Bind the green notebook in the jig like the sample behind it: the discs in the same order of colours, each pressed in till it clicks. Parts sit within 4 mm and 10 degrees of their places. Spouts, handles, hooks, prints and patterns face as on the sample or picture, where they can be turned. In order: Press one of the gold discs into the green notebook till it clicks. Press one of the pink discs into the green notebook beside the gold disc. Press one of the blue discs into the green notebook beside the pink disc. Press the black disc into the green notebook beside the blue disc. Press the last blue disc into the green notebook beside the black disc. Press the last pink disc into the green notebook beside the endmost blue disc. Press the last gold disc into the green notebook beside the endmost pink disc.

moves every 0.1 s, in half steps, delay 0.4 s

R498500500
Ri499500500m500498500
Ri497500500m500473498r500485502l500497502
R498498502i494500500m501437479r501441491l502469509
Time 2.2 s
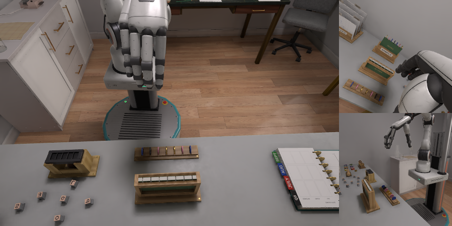C551 R499578358500600500496500400136t521485675i530648677m506649678r482650673l460647646e438523478

Ri493500499m502422446r502416458l509424494
Rm503443439r503428424l511413455
Rm502476455r501466433l506444432
Rm501495482r501493464l502483451
Rm500498491r501500491l501500480
Ri499501500m500500494r501501497l501501493
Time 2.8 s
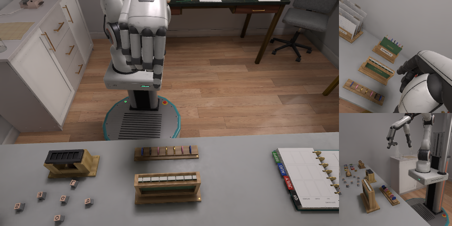C551 R499578358500600500496500400104t521484675i523646677m507574641r484574648l466590651e438523478

R500506498498504500500t500506501i499496500l501501494
R501514492498512498500t500511501i500490500
R499526486496520498500t500513501i500488500l500501499
R500536480494528495500t500513500i500489500
R502542478492532495500t500513500i500488500
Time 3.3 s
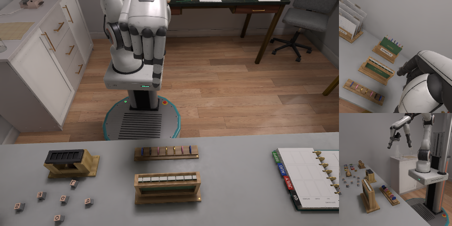C551 R499578358500600500495500400097t521484675i521644678m508562607r486557594l470554587e438523478

R502544478492534497500t500513500i500488500
R502542480492534497500t500513500i500489500
R502544480492534495500t500512500i500488500
R502544478492534495500t500511500i500488500
R502544478492534497500t500510500i500488500
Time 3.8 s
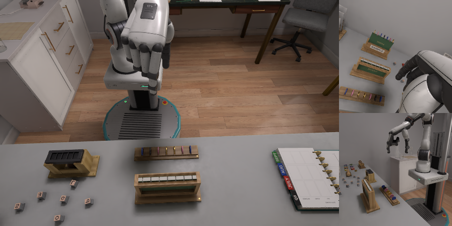C551 R500587353503600495472496404067t522505676i521624678m509562606r486557594l469555585e440522474

R502544480492534497500t500510500i500488500
R502544480492534495500t500509500i500488500
R504544480492534495500t500510500i500487500
R504544480492534497500t500510500i500487500
R502546480492534497500t500510500i501487500
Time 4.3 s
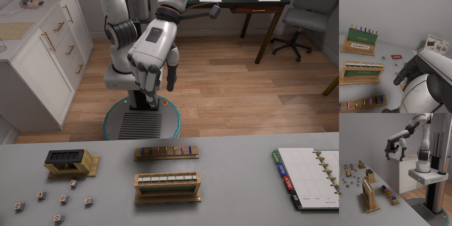C551 R501600346503599486440491421038t522524677i522605678m509562606r486557594l469555585e448520462

R502544482492532495500t499510500i500492500
R502544482492532495500t500511500i501493500
R502544484492534495500t500511500i500496500
R504544484492534495500t500500499i500497499
R504544484492534495500t500507498i501490497m500500497r500500498l501500498
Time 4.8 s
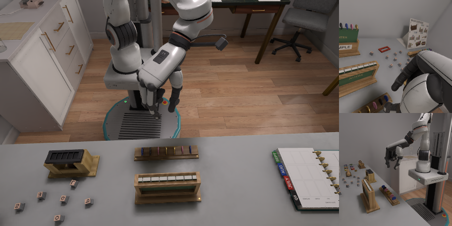C551 R502612341502598478419489443016t522537677i522587679m509562606r486557594l469555585e457521452

R502546484494532495500t500502500i500500499m500500499r500499500l501500500
R501548486494532495500t500502501i500502501
R501546488492534495500t500501501m500500502r500500501
R503546490492534495500t500503499i500498499m500499500
R501542492494530495500t501512496i502488496m500500496r500501497l500501497
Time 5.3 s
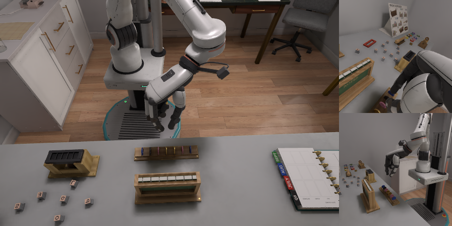C551 R503624336498596471404490473001t521548676i523577677m509562604r486557593l470555584e469525439

R500532496496522498500t500502500i500501500m500499500r500500501l501500500
R500522498496516498500i499505502m500500501r500500501l500500501
R500514500496510498500
R498508502498506498500t500498501
hold
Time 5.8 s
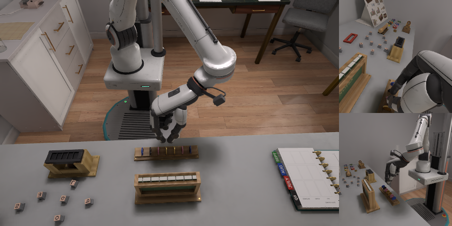C551 R504637332492594467400493503000t522555674i524574676m509562603r486557592l470556583e479532427

hold
hold
hold
hold
R496496504
hold
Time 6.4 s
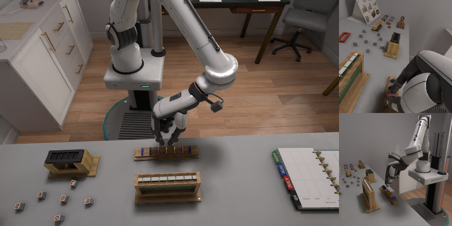C551 R504640332491594466401494510000t521551677i523581678m509562605r486557594l470556585e482535424

R498496502
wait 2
R497516506
R497534510
R497546510
R497548506
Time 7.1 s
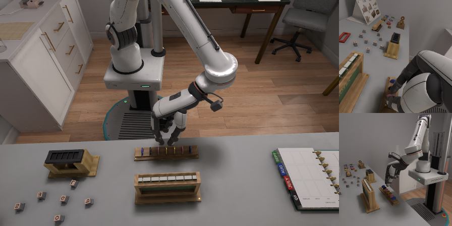C551 R504640332491594466401494510000t521551677i523581678m509562605r486557594l470556585e482535424

R498542504
R498530502
R498518502
R498510502t500504500i500497500
R500504502t500506500i501495500
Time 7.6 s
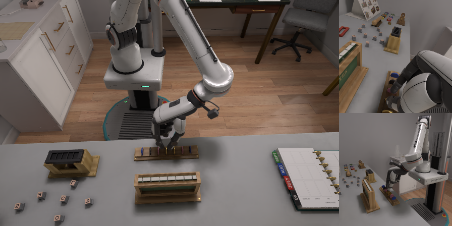C551 R504652333491594466401494510000t521551677i523581678m509562605r486557594l470556585e485538421

Ri501494500
Rt500505500i501494500
R498496502t500503499i500497499r500500499l501500499
R496482500t500506497i501493497m500500497r500500497l501500497
R494462497t501510496i502490495m500500495r500500496l501500496
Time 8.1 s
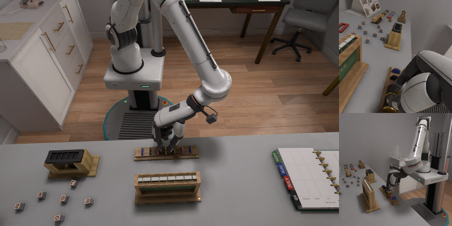C551 R504655334491594466401494510000t522555677i523579679m509562605r486557594l470556585e486539420

R489432487t501510497i501497498r500500496
R482410476t501507498i500500498m500500495r500500496l501501496
R474402461t500506498i500496498m500500496r500500496
R469412451i501493498m500500496r500500496l501501497
R462422436t500506498i501492497m500500496r500501496l500501497
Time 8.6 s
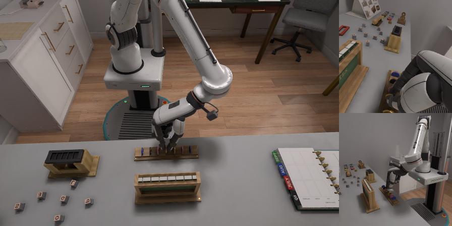C551 R503649333491594466401494510000t522554677i524575679m509562601r486557591l470556582e484537422

R458434425t501507498i501491497m500500496r500501496l500501497
R457456415t501508498i501491497m500500496r500501496l500501497
R457476409t502509498i502490497m500500496r499501497l500501497
R470500424m500501496r499501497l500501497
R480516444t501509497r499502498
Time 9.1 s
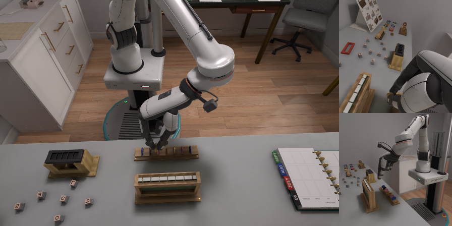C551 R495626319492594467401495510000t521556676i523577678m509562595r486557585l470557577e477534423

R491522467
R496518481
R499510492m500501499r500502499
Rt501505498i501493497
Rt501503499i500496498m500500501r500501500l500500501
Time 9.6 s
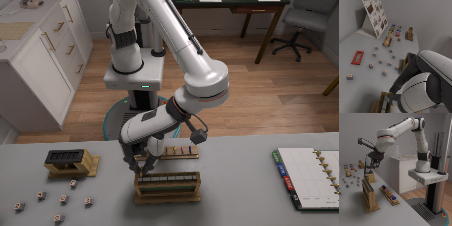C551 R487624299491594467401494511000t522557676i524577678m509563590r486559580l469559573e477542410

Rm500499503r500499502l501499502
Ri500496499m500499504r500499503l501499503
R498502504m500499503r500499503
R498504504
R498508504
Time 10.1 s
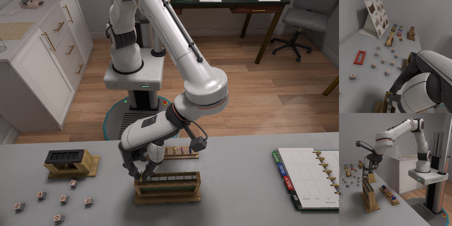C551 R487626298491594466401494510000t522556676i523577678m509564590r486561580l469559573e478543409

R498510504
hold
Rm500500501r500500501l501500501
hold
hold
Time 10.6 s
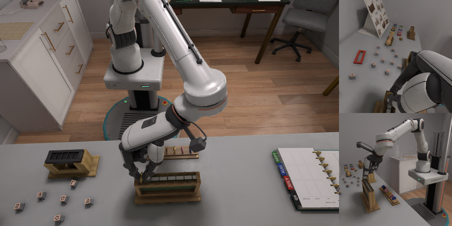C551 R487628298491594466401494510000t522556676i523577678m509563593r486559583l469558575e478542409

hold
R500498502t500502499i500498499
Rt500501500i500499500
R502498502t500499500i500501500
R500500502t500498500i500502500
R500498502t500497500i500502500
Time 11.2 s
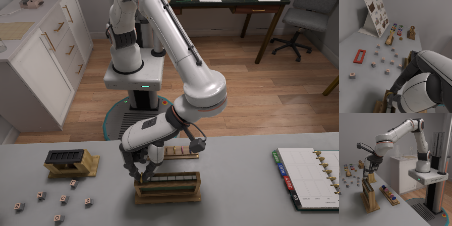C551 R487628298491594466401494510000t522556676i523577678m509563594r486560584l470558576e478543409

R498496502t500497500i499503500
R498488502i499504500m500500501r500499501l500499501
R498482502t500502500i500497500m500499511r500498509l500498508
R498480502t500505500i501495500r500498509
R496482502
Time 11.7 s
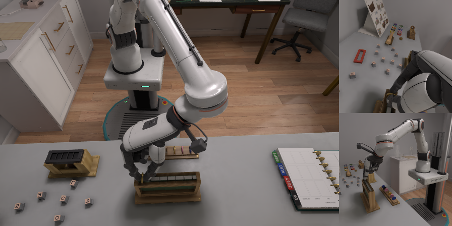C551 R488628298491594466401494510000t521553676i523579678m509563595r486560585l470558576e478543409

R496488502t500504500i501495500
Rt500504500i500497500
R498502502t500502499i500496498
R498508502t500508498i501491497m500500496r500500497l501500498
R498516502t500505499i501495499m500499495r500500496l501501496
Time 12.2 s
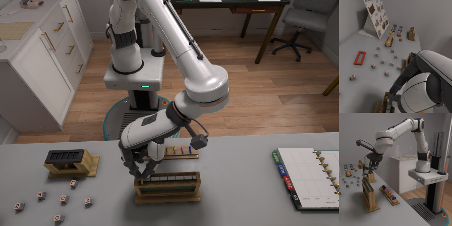C551 R488624298491594466401494510000t521556676i523576678m509562605r486557593l469556584e478542409

R498520502i501495499r500500496
R498522504t501504499i501496499m500500496r500500496l500501497
R498528504t501505498i501494498m500501496r500501496l500501497
R498528502
Rm500501497r499501497l500500498
